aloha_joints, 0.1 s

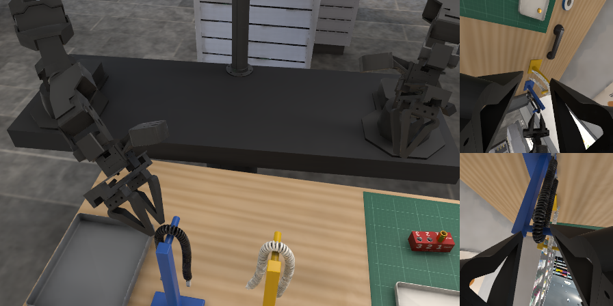R joints 34 33 61 26 44 -70, 567 -59 219, 39 63 -68, -90 12 -41, 38. L joints 20 -18 111 3 50 -78, 419 330 288, 56 -25 -79, 81 -5 58, 38. Camera 941 108 740, -72 -9 -68, -12 99 0
[0.350, -0.321, 1.937, 0.050, 0.874, -1.368, 0.57, 0.586, 0.577, 1.068, 0.453, 0.767, -1.230, 0.58]

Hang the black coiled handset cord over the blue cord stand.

[0.350, -0.321, 1.937, 0.050, 0.874, -1.368, 0.57, 0.579, 0.552, 1.119, 0.466, 0.767, -1.253, 0.58]
